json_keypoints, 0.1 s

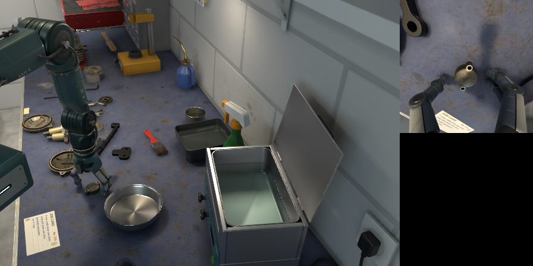R 39 436 14, 0 0 -100, 98 18 0, 65, tips 0 -40 122, 10 39 123, -10 39 123. Camera 648 -166 752, -34 75 -56, 91 42 1
{"arm": {"points": [39.0, 436.0, 134.2, -2.9, 428.3, 14.3, 80.8, 443.7, 14.2], "thumb": [0.0, -40.3, 122.2], "index": [9.7, 39.0, 123.3], "middle": [-9.7, 39.4, 123.2]}}

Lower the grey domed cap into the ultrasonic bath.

{"arm": {"points": [39.0, 435.9, 134.6, 1.8, 429.1, 14.6, 76.1, 442.8, 14.5], "thumb": [0.0, -32.3, 122.2], "index": [9.7, 31.0, 123.3], "middle": [-9.7, 31.4, 123.2]}}
